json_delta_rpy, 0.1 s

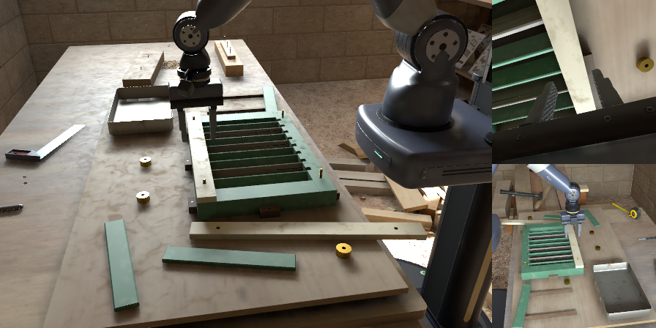R 541 -47 112, -1 0 -100, 100 4 -1, 52. Base. Camera 564 835 520, -13 -87 -48, -99 15 0

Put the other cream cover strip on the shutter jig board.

{"arm": {"position": {"x": -0.4, "y": 0.0, "z": 0.0}, "rotation": {"roll": 0.2, "pitch": 0.2, "yaw": -0.3}}}
